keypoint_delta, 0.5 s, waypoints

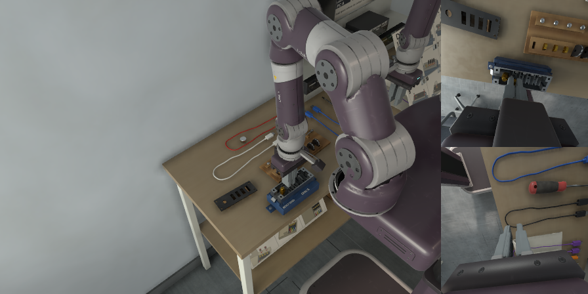R 485 816 920, 0 100 -1, -60 1 80, 12. L 107 855 648, 0 100 0, 80 0 59, 6. Base. Camera 940, -8 73 68, 99 11 0

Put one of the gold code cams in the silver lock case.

R499499499501500502501500501 L500508500495500497505500503 B501500500
